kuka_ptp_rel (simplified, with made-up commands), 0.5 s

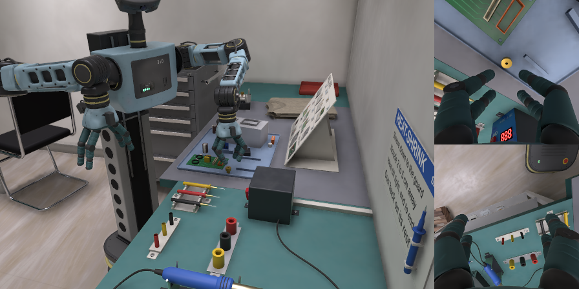R joints 13 100 -2 112 -76 97 111, 380 -425 219, 0 0 -100, 0 100 0, 112, tips 19 -66 131, 19 66 131, -19 66 131, -19 -66 131. L joints 100 9 -112 82 98 -65 -51, 501 -26 71, 12 -7 -99, 52 85 0, 34, tips 18 25 131, 19 -25 131, -19 -25 131, -19 25 131. Torso joints 655. Base. Camera 1098 -873 602, -55 72 -42, 80 60 -2

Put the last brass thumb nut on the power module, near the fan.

R: PTP_REL {A1 -0.12, A2 0.00, A3 0.10, A4 -0.04, A5 0.00, A6 -0.01, A7 -0.02}
L: PTP_REL {A1 -2.64, A2 -1.19, A3 -1.23, A4 -1.75, A5 -1.73, A6 1.92, A7 0.13}
